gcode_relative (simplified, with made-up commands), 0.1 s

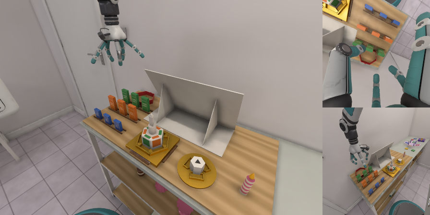R 613 90 304, -1 0 -100, 59 81 -1, 76, tips 0 -53 147, 112 -37 129, 25 35 147, -25 35 147, -112 -37 129. Base. Camera 107 -462 497, 71 44 -55, 52 -86 -2

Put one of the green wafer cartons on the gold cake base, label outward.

G91 G1 X5.9 Y1.3 Z-19.0 A0.0 B-0.1 C-7.3 S57.5
M100 (thumb) 0.0 3.2 0.0
